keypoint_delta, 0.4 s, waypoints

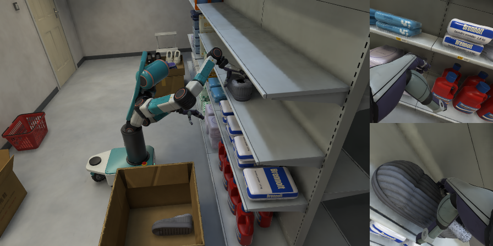R 274 626 1319, 14 94 -30, 99 -13 6, 93, tips 11 -23 115, 21 119 109, 4 119 115, -12 118 111, -28 113 90. L 35 1020 1540, 48 60 -63, -82 6 -57, 93, tips 15 10 122, 21 -103 119, 4 -105 123, -13 -106 119, -28 -102 98. Camera 1559, -3 56 83, 100 6 0

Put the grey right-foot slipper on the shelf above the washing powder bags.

R500500500500499501500499501t505500501i500498501m500499500r500500500l500500500 L500500500
